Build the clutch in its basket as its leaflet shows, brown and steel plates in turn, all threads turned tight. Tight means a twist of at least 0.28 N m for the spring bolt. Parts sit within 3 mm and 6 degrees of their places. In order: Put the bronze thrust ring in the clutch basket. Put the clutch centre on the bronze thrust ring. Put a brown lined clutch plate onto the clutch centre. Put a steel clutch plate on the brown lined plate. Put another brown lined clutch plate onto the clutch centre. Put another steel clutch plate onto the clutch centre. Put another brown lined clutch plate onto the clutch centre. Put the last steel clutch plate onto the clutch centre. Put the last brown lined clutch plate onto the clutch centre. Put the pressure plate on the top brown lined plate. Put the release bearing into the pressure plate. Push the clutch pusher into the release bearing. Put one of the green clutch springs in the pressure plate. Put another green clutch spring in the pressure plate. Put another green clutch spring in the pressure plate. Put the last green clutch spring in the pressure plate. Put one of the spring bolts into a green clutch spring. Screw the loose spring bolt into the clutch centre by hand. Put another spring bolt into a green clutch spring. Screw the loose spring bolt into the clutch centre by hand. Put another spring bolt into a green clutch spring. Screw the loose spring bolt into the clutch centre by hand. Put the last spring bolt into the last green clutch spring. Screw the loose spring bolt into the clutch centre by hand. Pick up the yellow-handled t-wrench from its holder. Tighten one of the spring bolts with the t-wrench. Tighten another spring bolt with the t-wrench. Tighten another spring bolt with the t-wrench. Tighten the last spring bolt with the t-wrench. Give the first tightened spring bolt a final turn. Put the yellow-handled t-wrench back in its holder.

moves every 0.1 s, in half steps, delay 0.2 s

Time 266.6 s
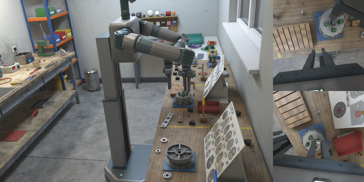C524 R578719712500600500582500442019e561624634 L547720739500600499479499402029e586642813

R496498498500362500500e513462515
R496498498500362500500
R498498497500360500500
R497498500501360502500
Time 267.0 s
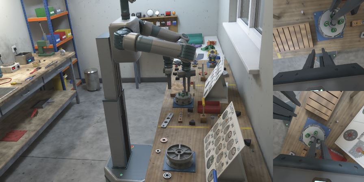C524 R577719712500600500598500522019e564618636 L547720739500600499479499402029e586642813

R497498500500362500500
R498498497500362500500e510468517
R496498498500386500500
R498498497500430500500
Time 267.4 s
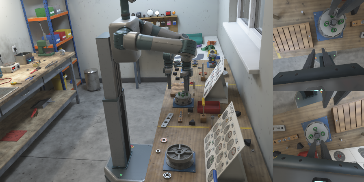C524 R577719712500600500549500587019e565612638 L547720739500600499479499402029e586642813

R497498500
hold
hold
hold
